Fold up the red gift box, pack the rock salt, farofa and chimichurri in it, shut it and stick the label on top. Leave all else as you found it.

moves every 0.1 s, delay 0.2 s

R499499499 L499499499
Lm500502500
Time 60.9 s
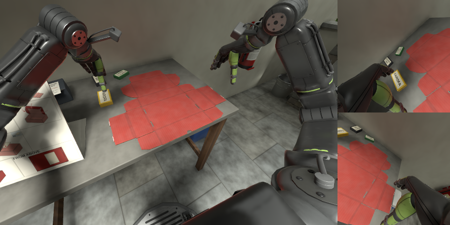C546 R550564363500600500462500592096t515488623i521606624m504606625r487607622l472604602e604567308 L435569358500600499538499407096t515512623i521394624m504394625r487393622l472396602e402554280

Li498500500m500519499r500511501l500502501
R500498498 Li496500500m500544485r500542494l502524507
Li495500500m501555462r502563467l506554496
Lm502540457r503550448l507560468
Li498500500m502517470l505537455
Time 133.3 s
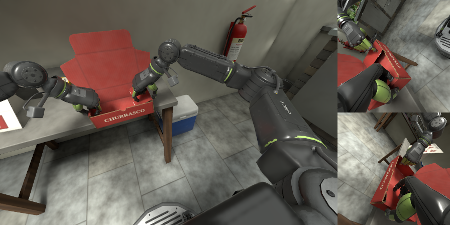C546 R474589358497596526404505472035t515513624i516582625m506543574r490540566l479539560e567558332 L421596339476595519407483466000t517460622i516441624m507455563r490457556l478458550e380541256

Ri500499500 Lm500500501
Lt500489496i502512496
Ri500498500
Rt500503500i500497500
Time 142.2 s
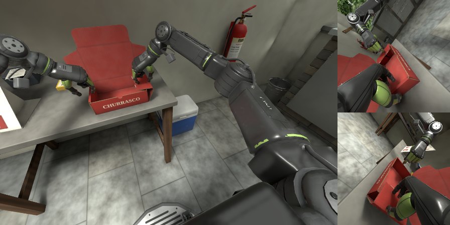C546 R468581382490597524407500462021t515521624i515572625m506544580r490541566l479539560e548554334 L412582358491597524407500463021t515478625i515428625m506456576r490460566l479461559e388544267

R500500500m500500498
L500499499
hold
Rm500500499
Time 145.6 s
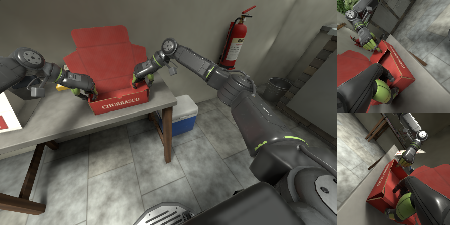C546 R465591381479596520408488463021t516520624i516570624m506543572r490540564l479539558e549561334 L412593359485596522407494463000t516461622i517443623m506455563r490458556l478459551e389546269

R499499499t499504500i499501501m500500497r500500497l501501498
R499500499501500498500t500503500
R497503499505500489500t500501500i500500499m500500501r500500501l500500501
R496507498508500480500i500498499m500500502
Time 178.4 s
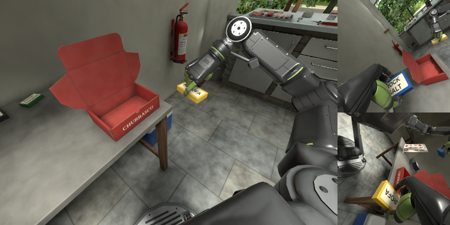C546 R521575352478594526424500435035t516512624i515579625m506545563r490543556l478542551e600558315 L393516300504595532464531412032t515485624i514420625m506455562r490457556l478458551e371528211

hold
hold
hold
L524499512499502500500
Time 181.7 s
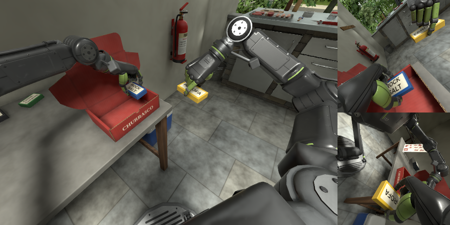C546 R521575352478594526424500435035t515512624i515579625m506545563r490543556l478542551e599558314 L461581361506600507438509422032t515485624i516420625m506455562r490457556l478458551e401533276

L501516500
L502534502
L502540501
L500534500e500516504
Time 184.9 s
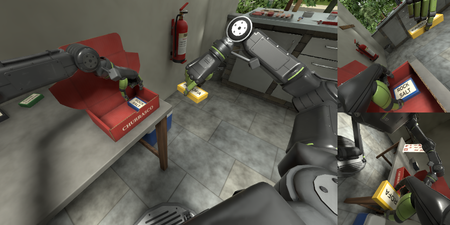C546 R521575352478594526424500435035t516511624i514579625m506545563r490543556l478542551e599558314 L461582360506600507438509422043t515493624i515414625m506456574r490460566l479461560e400534275

L476444466503496499500t500504500i500496500e479476464
L476444465503496499500i500498500e481478464
L476445465503495499500t500503500i500497500e484481464
L476444466503495499500e487483465
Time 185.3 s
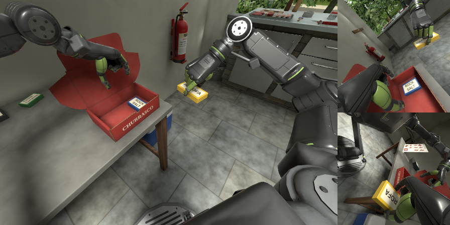C546 R521575352478594526424500435035t516511624i514579625m506545563r490543556l478542551e599558315 L451556346506599513444514419050t515497624i515409625m506456574r490460566l479461560e389520258

Rt499512499i502488499 L475446466503496499500t500504500i500496500e489486466
L474449466503496499500t500503500
L471455467503496499500t500504500i500496500
L467463468503496500500
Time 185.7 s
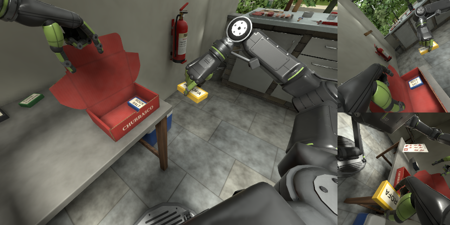C546 R521575352478594526424500435035t515511624i515579625m506545563r490543556l478542551e599558315 L440532332506598519450520416056t515501624i515405625m506456574r490460566l479461560e383514242

L462472469503496500500t500504500i500496500e488503468
L458482469503496500500t500503500e486508467
L454489469503496499500t500505499i500496499e485514467
L451494470503496500500
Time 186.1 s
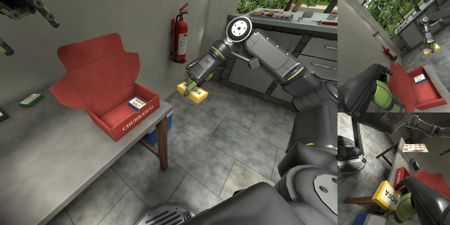C546 R521575352478594526424500435035t514512624i515579625m506545563r490543556l478542551e599558315 L425518319506597525455525414063t515506624i515400625m506456574r490460566l479461560e378515228

L450498471503496500500t500505499i500496499
L449499471503496500500
L453500474503496500500
L471499483
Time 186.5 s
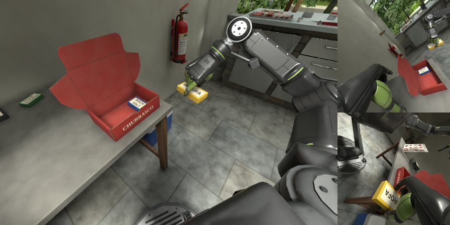C546 R521575352478594526424500435035t514512624i515579625m506545563r490543556l478542551e599558315 L404516307505595530461529413070t515511623i515396624m506456574r490460566l479461560e372525215

L491499494
hold
hold
hold
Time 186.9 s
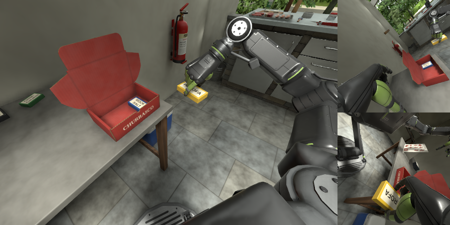C546 R521575352478594526424500435035t514512624i515579625m506545563r490543556l478542551e600558315 L394516301504595532463531413072t515512623i515395624m506456574r490460566l479461560e371528212

hold
B501499498
B508494489
B519486474
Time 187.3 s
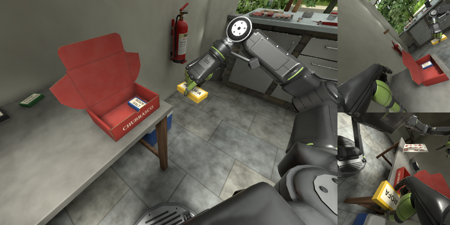C546 R521575352478594526424500435035t514512624i515579625m506545563r490543556l478542551e600558315 L394516301504595532463531412072t515512623i515395624m506456574r490460566l479461560e371528212

B530478458
B539470446
B545465438
Rt502512499 B547463435
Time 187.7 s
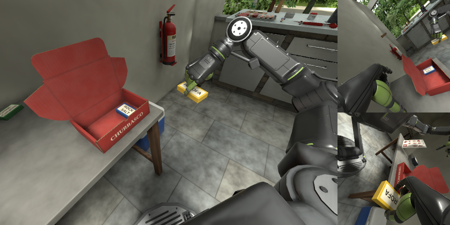C545 R521575353478594526424500435035t514512624i515579625m506545563r490543556l478542551e600558316 L394516302504595532463531413072t515512623i515395624m506456574r490460566l479461560e372528213

B546464435
B542467441
B534473451
B526480463
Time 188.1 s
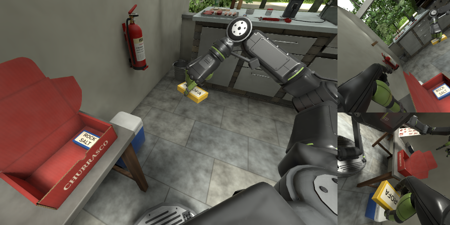C546 R521575352478594526424500435035t516511624i515579625m506545563r490543556l478542551e597558313 L394516301504595531463531412072t515512623i515395624m506456574r490460566l479461560e371528205

B514489479
hold
Rt500513499
hold
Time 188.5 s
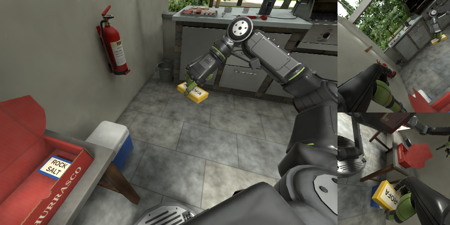C546 R521575351477594525424499435035t516511624i515579625m506545563r490543556l478542551e599558313 L394516300504595531463530412072t515512623i515395624m506456574r490460566l479461560e370528209

hold
hold
hold
hold
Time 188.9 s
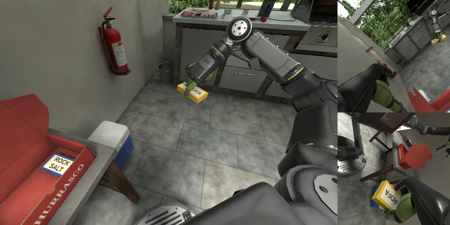C546 R521575352478594526424500435035t516511624i515579625m506545563r490543556l478542551e600558315 L394516301504595532463531412072t515512623i515395624m506456574r490460566l479461560e371528212

hold
hold
L478511491499496502500
L456523483497493504500
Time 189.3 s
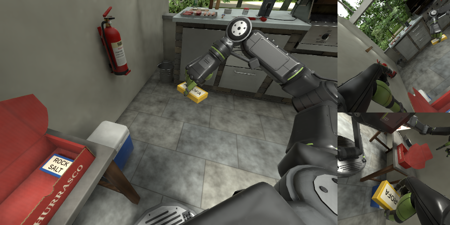C546 R521575352478594526424500435035t516511624i515579625m506545563r490543556l478542551e599558315 L394516301504595532463531412072t515512623i515395624m506456574r490460566l479461560e371528212

L446528479497491504500
L446527478497491504500
L447527479496491504500
L448527480496491504500
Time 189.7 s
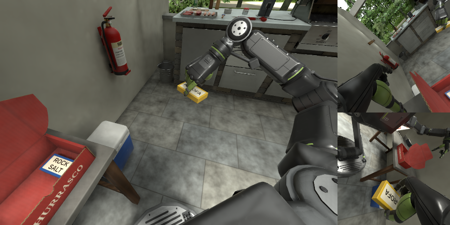C546 R521575352478594526424500435035t516511624i515579625m506545563r490543556l478542551e600558315 L376526294496596529471526408072t515512623i515395624m506456574r490460566l479461560e369535206

L448526480496491505500
L447527480496491505500
Rt499512499 L448527480497491504500
L448527480497491504500
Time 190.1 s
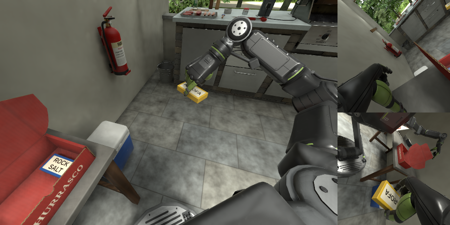C546 R521575352478594526424500435035t516511624i515579625m506545563r490543556l478542551e600558315 L349540284486597521484518403072t515512623i515395624m506456574r490460566l479461560e369544198

L448527479496491505500
L449527479496491505500
L451528477496491505500
L452529475496491504500
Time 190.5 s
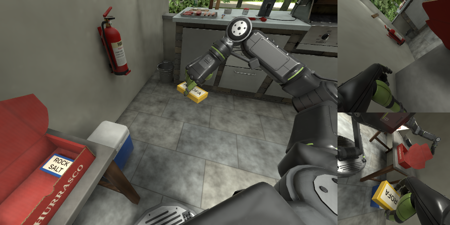C546 R521575352478594526424500435035t514512624i515579625m506545563r490543556l478542551e600558315 L326552275478597513496513401072t515512623i515395624m506456574r490460566l479461560e369548194

L453530473496491504500
L454530472496492504500
L456531471496492504500
L457531470495491504500
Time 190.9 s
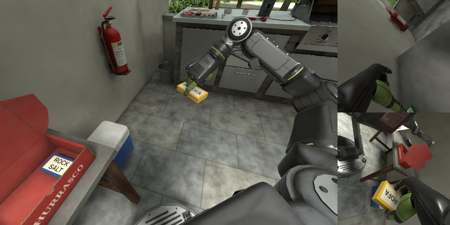C546 R521575352478594526424500435035t514512624i515579625m506545563r490543556l478542551e600558315 L305565263472596504508507401072t515512623i515395624m506456574r490460566l479461560e369550193

L457531469495491504500e499497507
L460529472496493504500e499493511
L476516483498496503500e498496508
L492503494499498502500
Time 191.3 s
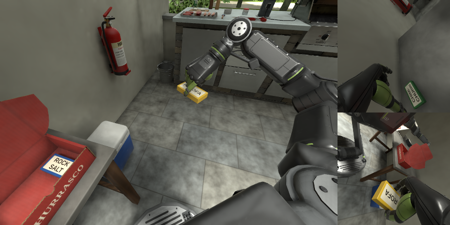C546 R521575352478594526424500435035t514512624i515579625m506545563r490543556l478542551e600558315 L286580250468594494520501402072t515512623i515395624m506456574r490460566l479461560e369549196

hold
hold
Rt501512499 L501499500500500500500
L501499500
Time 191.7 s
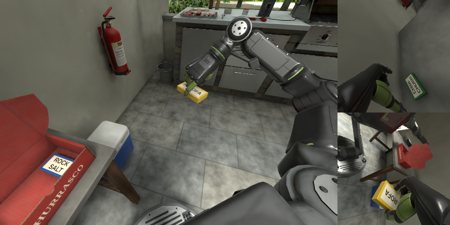C546 R521575352478594526424500435035t514512624i515579625m506545563r490543556l478542551e600558315 L284581248466594493521500402072t515512623i515395624m506456574r490460566l479461560e369549197

hold
hold
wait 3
L504520501
L506541501
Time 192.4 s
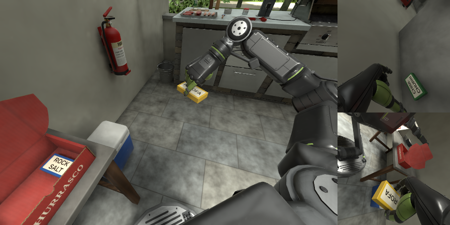C546 R521575352478594526424500435035t515512624i515579625m506545563r490543556l478542551e600558315 L284581248466594493521500402072t515512623i515395624m506456574r490460566l479461560e369549197

L505544499
L504536500t500499500
L503526501
L502518500
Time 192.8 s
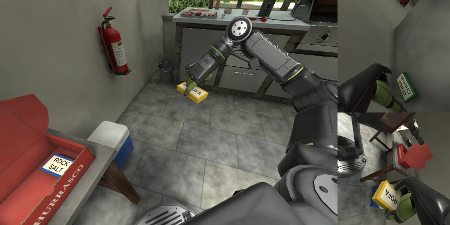C546 R521575352478594526424500435035t515512624i515579625m506545563r490543556l478542551e600558315 L286595248466594492522500402072t515512623i515395624m506456574r490460566l479461560e369553193

L501509499
hold
hold
Lt500491502i500510502
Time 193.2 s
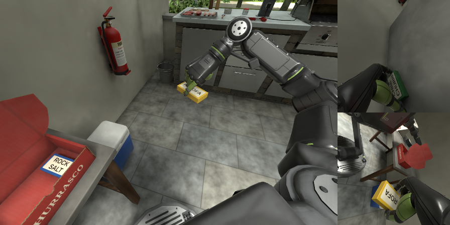C546 R521575352478594526424500435035t515512624i515579625m506545563r490543556l478542551e600558315 L286604248466594493522500402071t515511623i515395624m506456574r490460566l479461560e370554192

hold
Lt500492502i500509502m500500499r500500499l500500499
Lt500491502i500509502m500500497r500500497l500500497
Lt501490502i501511502l501500497
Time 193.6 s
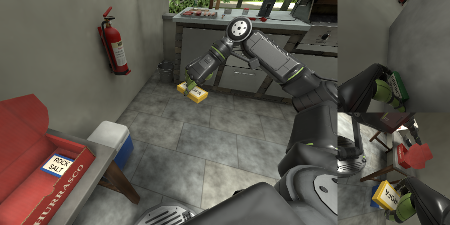C546 R521575352478594526424500435035t515512624i515579625m506545563r490543556l478542551e600558315 L286604248466594493522500402060t515505624i515403626m506456574r490460566l479461560e370554192

Lm500500497r500500497
Lt500493501m500500497r500500497l501499497
Lt499492501i500509501m500500497
Li500509501m500500497r500500497l500500498
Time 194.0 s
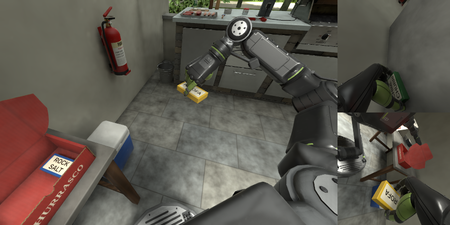C546 R521575352478594526424500435035t515512624i515579625m506545563r490543556l478542551e600558315 L286604248466594493522500402056t515502626i515405626m506456570r490460562l479461556e370554192

Rt502512499 Lm500500497r500500497l500500498
hold
L501499501m500500497r499499498l500499498
L502499502
L502498501
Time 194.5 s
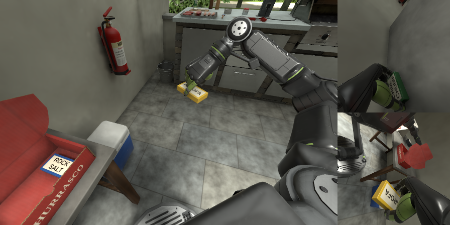C546 R521575352478594526424500435035t516511624i515579625m506545563r490543556l478542551e600558315 L286604248466594493522500402056t515502625i515406626m506456566r491460558l479460553e370554192

Lt501491501m500499498r500499499l500499499
hold
hold
Lt500496501i500504501
Rt500513499 Lt499500500i500501500m500501501l500501500
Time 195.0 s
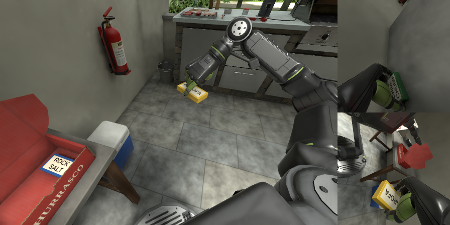C546 R521575352478594526424500435035t516511624i515579625m506545563r490543556l478542551e600558315 L286604249466594493522500402056t515502625i515406626m506455563r490459557l478459551e370554192

Lt500502500i500498500
Lt500504500i500496500
Lt500506499i500493499m500500503r500501502l501500502
Lt500506498i500493498m500500506r500503503l501501503
Lt500504499m500501507r500501506
Lm500500506r500500504l500501505
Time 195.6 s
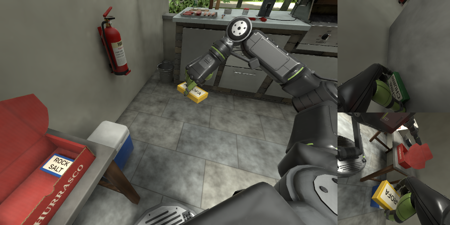C546 R521575352478594526424500435035t516512624i515579625m506545563r490543556l478542551e600558315 L286604249466594493522500402064t515507625i515401626m506456564r490459557l478460552e370554192

Lt500501500m500500504r500500503
Lm500500503r500500502l500500503
Rt499512499 L501490500t500501500i500499500r500500502l501500502
L501475500t500501500r500500502
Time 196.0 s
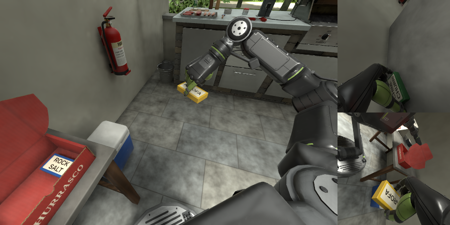C546 R521575352478594526424500435035t516512624i515579625m506545563r490543556l478542551e600558315 L286604249466594493522500402070t515511623i515396624m506457572r490460563l478461557e370554192

L501461500
L501453500r500499501l500500501
L501461500r500499501
L501480500
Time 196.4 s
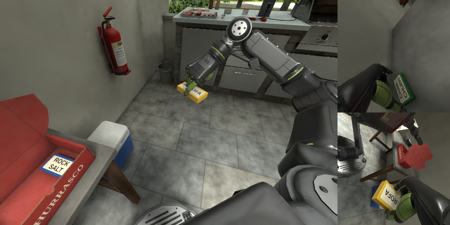C546 R521575352478594526424500435035t515512624i515579625m506545563r490543556l478542551e600558315 L286592249466594493521500402070t515512623i515396624m506457574r490461565l479461559e369552193

L501495500
hold
hold
hold
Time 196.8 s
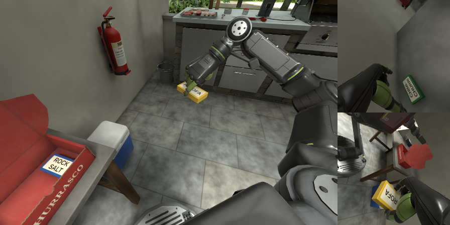C546 R521575352478594526424500435035t515512624i515579625m506545563r490543556l478542551e600558315 L286584249466594493521500402070t515512623i515396624m506457574r490460566l479461560e369551194

hold
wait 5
L502518498
L503536496
L502539496
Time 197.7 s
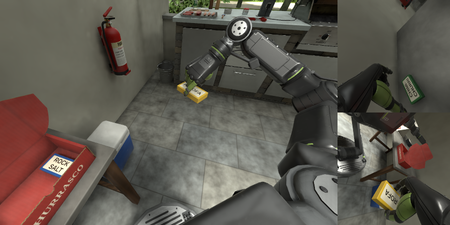C546 R521575352478594526424500435035t515512624i515579625m506545563r490543556l478542551e600558315 L286585249466594493521500402070t515512623i515396624m506457574r490460566l479461560e369551194

L501530498t500499501i500499500
L502520500
L502512500
L501505500
